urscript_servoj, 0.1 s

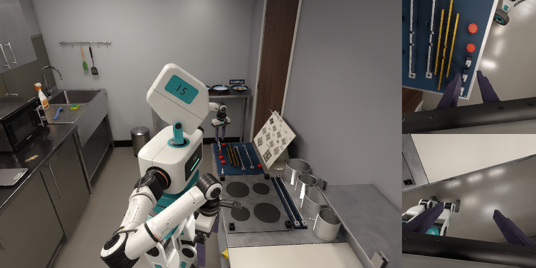R joints 113 74 -81 120 -67 113 -128, 329 -330 310, 0 0 -100, 0 -100 0, 128. L joints 76 133 -88 97 -85 81 -81, 71 683 144, -5 4 -100, -70 -71 1, 40. Torso joints 400. Base. Camera 506 -867 1046, -31 82 -47, 94 35 -1
servoj([1.9795, 1.2892, -1.4183, 2.0999, -1.1723, 1.9697, -2.2393]) # right
rq_move(0) # right
servoj([1.3217, 2.3289, -1.5399, 1.6974, -1.4776, 1.4158, -1.4108]) # left
rq_move(175) # left
set_torso([0.400])
set_base([0.000, 0.000, 0.0000])

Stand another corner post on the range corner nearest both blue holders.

servoj([1.9801, 1.2887, -1.4180, 2.0996, -1.1723, 1.9705, -2.2391]) # right
servoj([1.3585, 2.2716, -1.5557, 1.4772, -1.4608, 1.4340, -1.7336]) # left
set_base([0.000, 0.000, 0.0001])
